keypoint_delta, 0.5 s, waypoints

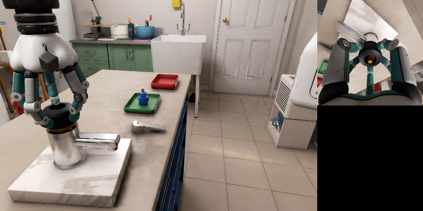R -199 182 362, 0 100 0, -92 0 40, 52, tips 0 -36 146, 35 -11 146, 20 28 146, -19 26 146, -32 -10 146. Base. Camera 333, 0 43 90, 100 1 0

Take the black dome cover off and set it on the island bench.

R500452500486500506514500494t500526488i464511479m478470479r521471479l537512478 B500500500
